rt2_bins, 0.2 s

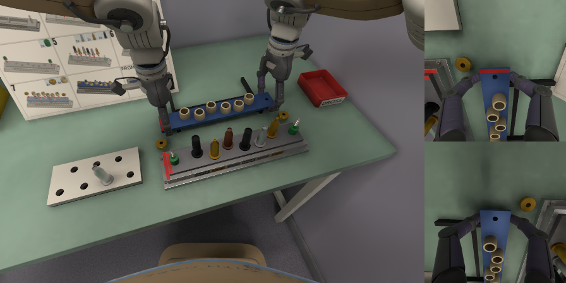R 521 -150 886, 0 0 -100, -96 -29 0, 48, tips 0 -33 146, 0 32 146. L 440 119 885, 0 0 -100, 96 29 0, 48, tips 0 32 146, 0 -32 146. Base. Head 0 55. Camera 103 0 1280, 57 0 -82, 0 -100 0

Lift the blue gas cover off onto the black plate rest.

0 128 128 127 128 128 128 187 128 117 131 128 142 133 128 128 127 128 128 128 187 128 138 131 128 114 133 128 128 128 128 128
